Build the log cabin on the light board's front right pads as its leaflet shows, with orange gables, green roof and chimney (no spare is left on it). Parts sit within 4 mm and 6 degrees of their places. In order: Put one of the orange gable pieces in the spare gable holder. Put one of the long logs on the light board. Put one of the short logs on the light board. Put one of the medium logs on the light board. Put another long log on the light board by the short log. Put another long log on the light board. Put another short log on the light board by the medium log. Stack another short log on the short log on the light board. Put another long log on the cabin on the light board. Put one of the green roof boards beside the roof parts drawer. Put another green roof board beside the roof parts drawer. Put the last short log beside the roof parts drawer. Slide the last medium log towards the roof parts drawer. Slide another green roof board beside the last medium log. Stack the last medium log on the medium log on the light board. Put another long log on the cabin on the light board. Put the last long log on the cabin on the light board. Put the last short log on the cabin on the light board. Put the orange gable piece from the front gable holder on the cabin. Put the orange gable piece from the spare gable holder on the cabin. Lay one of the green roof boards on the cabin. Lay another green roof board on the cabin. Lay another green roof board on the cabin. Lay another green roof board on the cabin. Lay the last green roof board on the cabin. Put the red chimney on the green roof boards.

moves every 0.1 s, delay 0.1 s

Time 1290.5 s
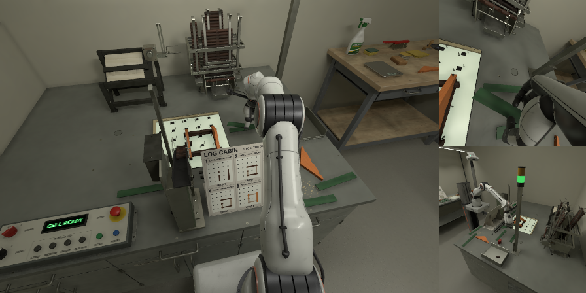C547 R536685453493596473532528591014t524542655i525591656m509564589r485561579l469559572e535579340 E488547

R435497515502485502500
R436499514503484502500
R436500512503484501500
R435502510503484500500
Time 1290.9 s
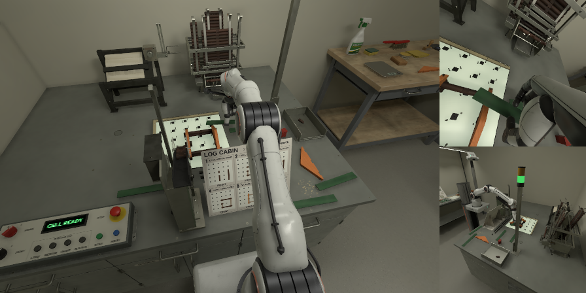C547 R508684460499597474509526596014t524542655i525591656m509564589r485561579l469559572e524587344 E488547

R436505508504484500500
R441509506504485501500
R451510503503488502500
R466509501503493503500
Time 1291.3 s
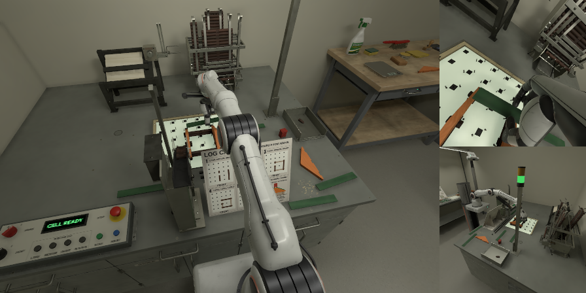C547 R481687463505597478486523596014t524542655i525591656m509564589r485561579l469559572e513599346 E488547

R481505501502496503500
R493502500
R500500500
hold
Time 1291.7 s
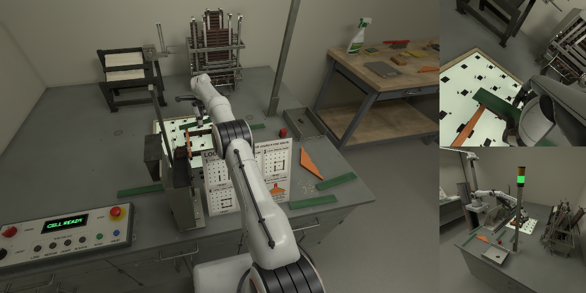C547 R473690463505598480480521596014t524542655i525591656m509564589r485561579l469559572e510604347 E488547

hold
hold
Rt502507496i500496499m500500499
R502499499
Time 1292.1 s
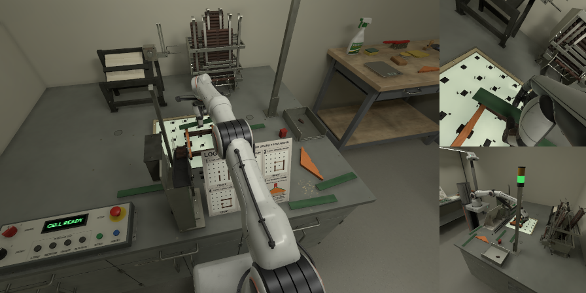C547 R474690464504598480480520596014t524542655i525591656m509564589r485561579l469559572e510604347 E488547

R503499499
hold
R501499498
hold
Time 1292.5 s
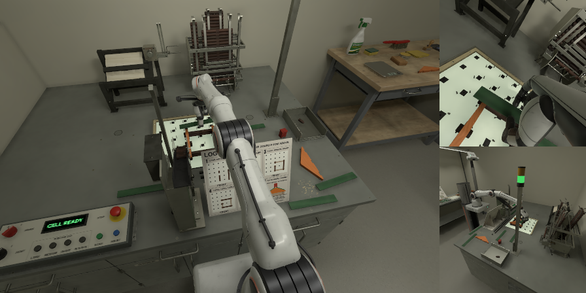C547 R474690464504598480480520596015t525542654i524591656m509564589r485561579l469559572e510604347 E488547

R501499499500500501500
R502501499497501505500
R503504499494501508500
R503506499495501506500
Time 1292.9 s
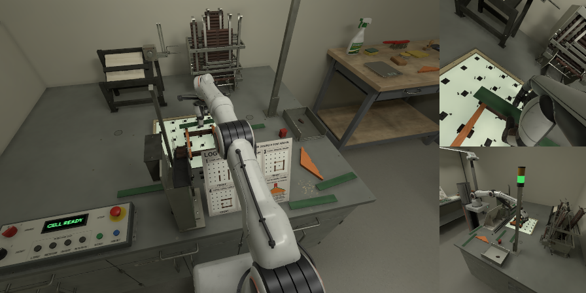C547 R474691464498597476480523595015t525542654i524591656m509564589r485561579l469559572e512609348 E488547

R502506498
R500507498
R500510498
R501511498
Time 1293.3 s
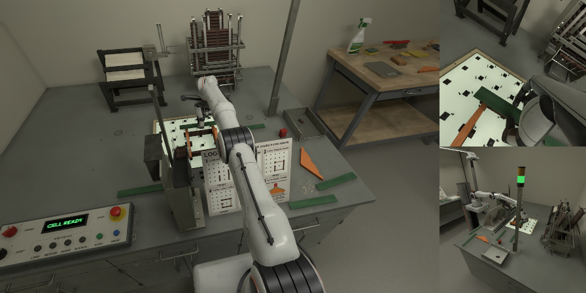C547 R474694463496597474480525595015t525542654i524591656m509564589r485561579l469559572e513612349 E488547

R501506499
R501502499
hold
hold
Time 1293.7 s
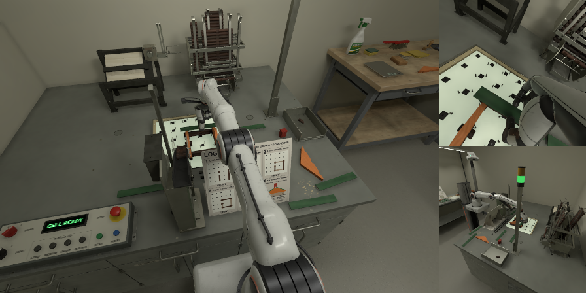C547 R474697463496596474480525595015t525542654i524591656m509564589r485561579l469559572e513614349 E488547

Rt500505498i500496499
Rt500502500i500499500
Rt500499500i500501500
Ri500501500
